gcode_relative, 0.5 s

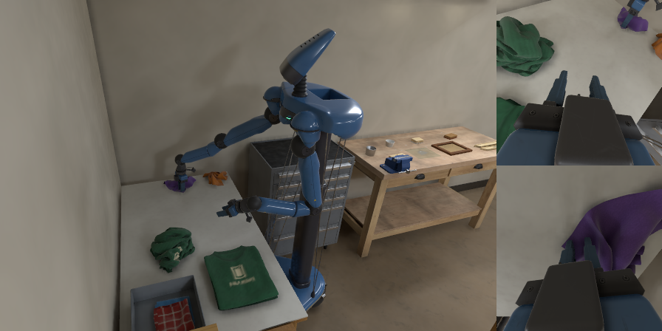R 628 -441 14, 4 -1 -100, 38 -92 3, 21. L 436 76 170, 62 -57 -54, -68 -74 0, 45. Base. Camera 666 1447 1206, -23 -85 -48, -97 24 3

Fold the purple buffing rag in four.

T1 G91 G1 X-1.0 Y0.1 Z-0.5 A0.1 B0.1 C0.0 S15.0
